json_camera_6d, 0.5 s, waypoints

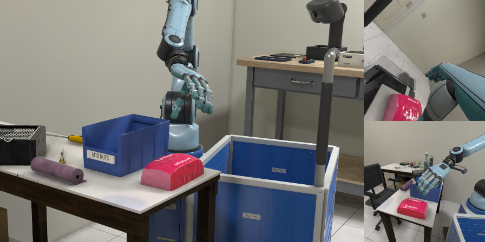R 26 -25 1624, -13 96 -25, 65 -10 -75, 114, tips 18 -19 144, 25 131 145, 5 130 146, -15 131 141, -33 128 118. Camera 520, 2 -97 -23
{"arm": {"position": [0.026, -0.025, 1.624], "rotation": [0.744, 0.261, 0.615, 0.655, -0.103, -0.749], "gripper": 0.114, "thumb": [0.018, -0.019, 0.144], "index": [0.025, 0.131, 0.145], "middle": [0.005, 0.130, 0.146], "ring": [-0.015, 0.131, 0.141], "little": [-0.033, 0.128, 0.118]}}

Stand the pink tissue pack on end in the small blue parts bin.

{"arm": {"position": [0.019, 0.067, 1.617], "rotation": [0.378, 0.488, 0.787, 0.856, 0.140, -0.498], "gripper": 0.114, "thumb": [0.018, -0.020, 0.143], "index": [0.025, 0.130, 0.146], "middle": [0.005, 0.131, 0.146], "ring": [-0.015, 0.132, 0.141], "little": [-0.033, 0.128, 0.118]}}
